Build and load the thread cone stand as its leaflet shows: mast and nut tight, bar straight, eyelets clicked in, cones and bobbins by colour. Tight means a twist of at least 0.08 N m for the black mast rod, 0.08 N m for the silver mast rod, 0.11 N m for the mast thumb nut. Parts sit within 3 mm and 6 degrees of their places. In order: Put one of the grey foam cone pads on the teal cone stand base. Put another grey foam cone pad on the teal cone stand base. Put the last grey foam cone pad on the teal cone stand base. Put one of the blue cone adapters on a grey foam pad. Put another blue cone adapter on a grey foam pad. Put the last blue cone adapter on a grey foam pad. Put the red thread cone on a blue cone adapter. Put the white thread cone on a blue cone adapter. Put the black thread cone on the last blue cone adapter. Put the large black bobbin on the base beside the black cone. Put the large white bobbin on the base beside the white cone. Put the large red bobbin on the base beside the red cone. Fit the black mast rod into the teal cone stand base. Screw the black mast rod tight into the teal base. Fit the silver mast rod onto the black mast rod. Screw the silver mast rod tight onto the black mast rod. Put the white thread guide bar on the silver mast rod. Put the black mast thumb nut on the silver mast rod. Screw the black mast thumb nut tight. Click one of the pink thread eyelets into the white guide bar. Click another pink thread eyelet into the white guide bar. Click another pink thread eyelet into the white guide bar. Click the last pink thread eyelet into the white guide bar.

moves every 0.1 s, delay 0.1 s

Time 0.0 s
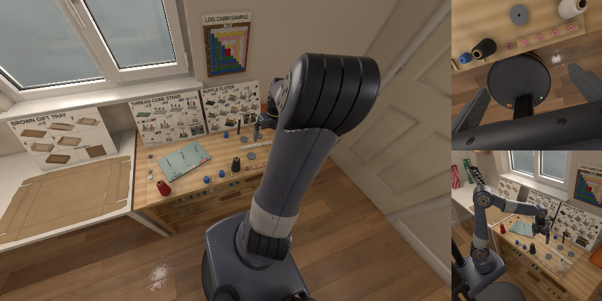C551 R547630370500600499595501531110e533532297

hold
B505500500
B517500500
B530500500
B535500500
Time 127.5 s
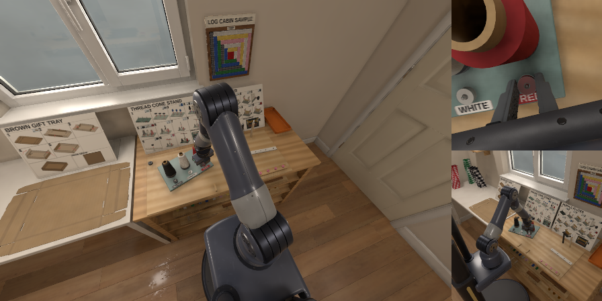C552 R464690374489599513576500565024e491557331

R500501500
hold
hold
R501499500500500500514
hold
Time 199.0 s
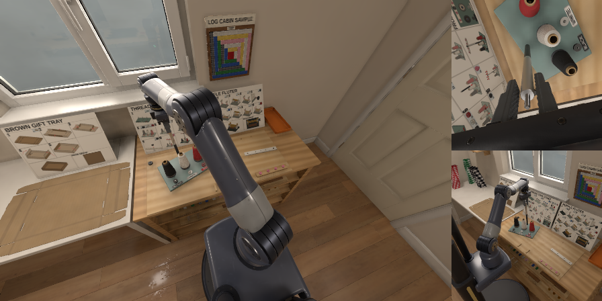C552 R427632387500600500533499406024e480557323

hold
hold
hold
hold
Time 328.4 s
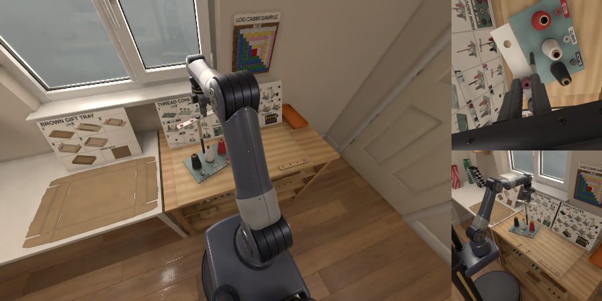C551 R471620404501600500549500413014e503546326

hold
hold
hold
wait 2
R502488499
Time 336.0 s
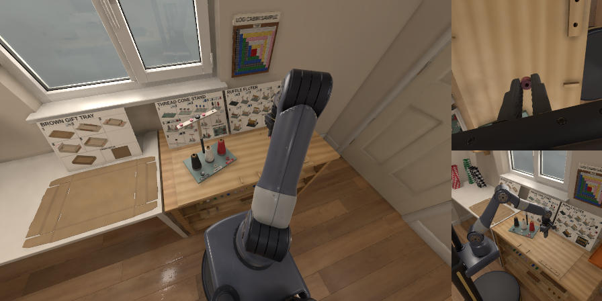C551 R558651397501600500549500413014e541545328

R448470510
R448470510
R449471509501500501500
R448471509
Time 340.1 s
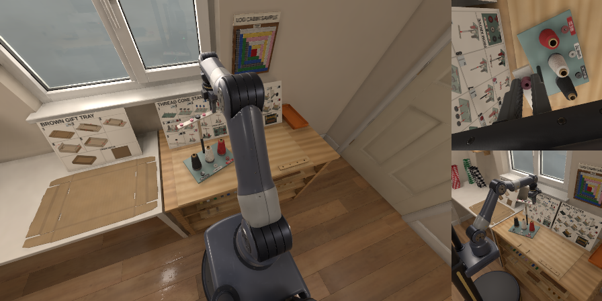C551 R482621412500600502549501413014e507549332

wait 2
R500505498
R500502498
R500500499
R500498499
R500497499
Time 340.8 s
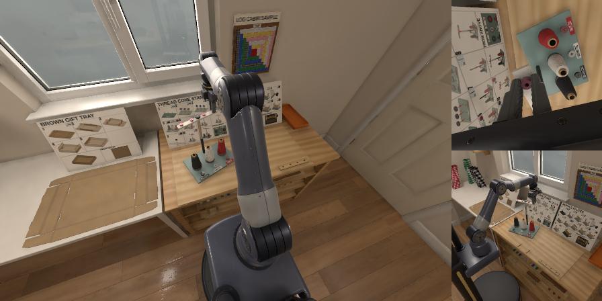C551 R482621412500600501549500413014e507549332

hold
hold
R501498499500500500512
hold
hold
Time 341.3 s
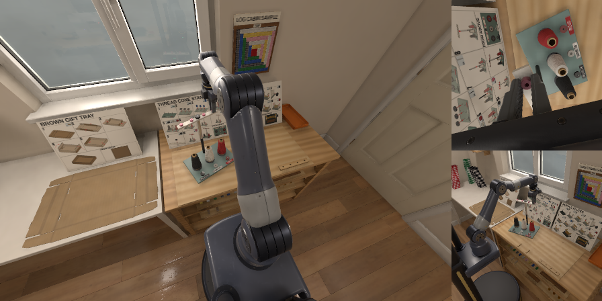C551 R482620412501600500549500413015e507549331

R501499499
hold
hold
R502489498
R507479496500501501507
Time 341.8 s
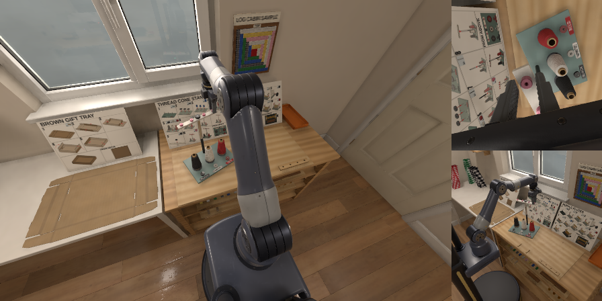C551 R482620412501600500549500413026e507549332

R524479488500502501500
R542485480500504500514
R551489475500505500500
R553491474500505500506
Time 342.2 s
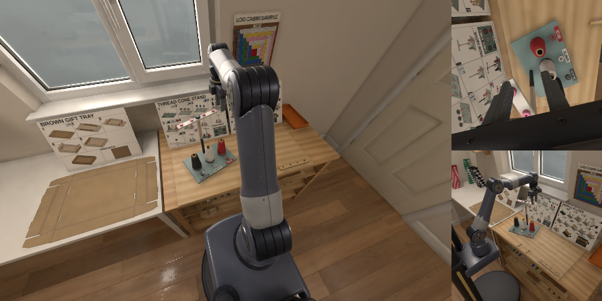C551 R495612406500600500545500411041e513543325

R553491474500505500500
R549491476499505500503
R537494481499504500500
R525496487
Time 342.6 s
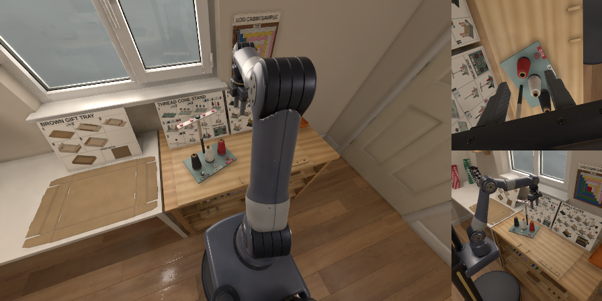C551 R517608395499600500538501408050e523534312

R513498493500501499500
R504499498
hold
hold
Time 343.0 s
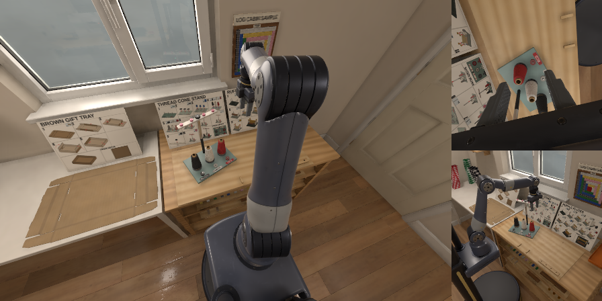C551 R521608394500600500537500407050e524533310

hold
hold
hold
hold
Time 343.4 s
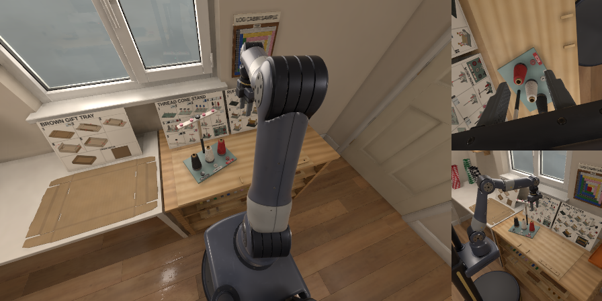C551 R521608394500600500537500407050e524533310

hold
hold
hold
hold
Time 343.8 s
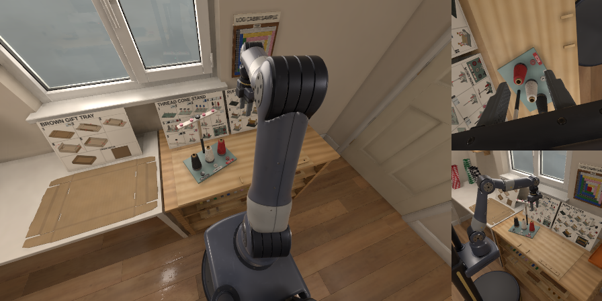C551 R521608394500600500537500407050e524533310

done
